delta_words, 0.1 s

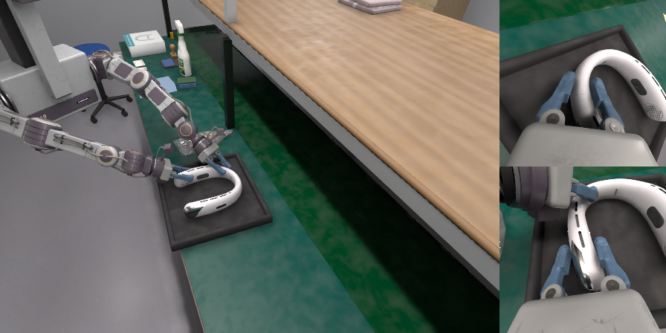R -205 703 751, 85 49 21, 34 -20 -92, 35. L -84 702 779, 69 56 -45, -41 -20 -89, 22. Base. Camera 757, 0 66 75, 100 0 0

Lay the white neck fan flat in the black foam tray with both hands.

R right 2 down 6 near 1 cw 1 close 9 L right 1 down 6 tipaway 0 close 22 B500500500
